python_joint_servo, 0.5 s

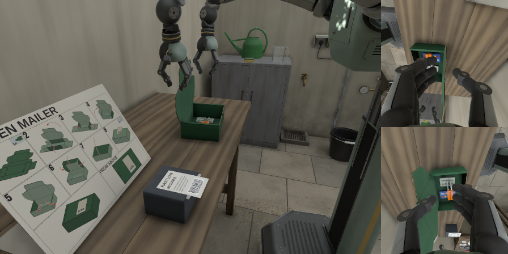R joints 112 22 -117 81 -66 27 -29, 616 -114 233, 1 15 -99, -100 1 0, 32, tips 0 -25 145, 23 24 147, 0 24 147, -23 24 146. L joints 114 19 -128 64 -61 41 -41, 676 168 246, 0 -21 -98, 100 0 0, 32, tips 0 26 145, 23 -24 147, 0 -24 147, -23 -24 147. Torso joints 822. Base. Camera 441 958 460, 21 -88 -43, -97 -22 -1
right.servo_j([1.962, 0.383, -2.045, 1.416, -1.159, 0.476, -0.500])
right.gripper.move(0.032)
right.move_thumb(0.000, -0.025, 0.145)
right.move_index(0.023, 0.024, 0.147)
right.move_middle(0.000, 0.024, 0.147)
right.move_ring(-0.023, 0.024, 0.146)
left.servo_j([1.984, 0.329, -2.240, 1.117, -1.071, 0.723, -0.710])
left.gripper.move(0.032)
left.move_thumb(0.000, 0.026, 0.145)
left.move_index(0.023, -0.024, 0.147)
left.move_middle(0.000, -0.024, 0.147)
left.move_ring(-0.023, -0.024, 0.147)
torso.move(0.822)
base.move(0.000, 0.000, 0.000)

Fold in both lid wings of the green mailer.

right.servo_j([1.936, 0.317, -2.134, 1.083, -1.155, 0.659, -0.731])
right.move_thumb(0.000, -0.026, 0.145)
right.move_ring(-0.023, 0.024, 0.147)
left.servo_j([1.986, 0.332, -2.237, 1.125, -1.072, 0.718, -0.707])
left.move_thumb(0.000, 0.025, 0.145)
left.move_index(0.023, -0.024, 0.146)
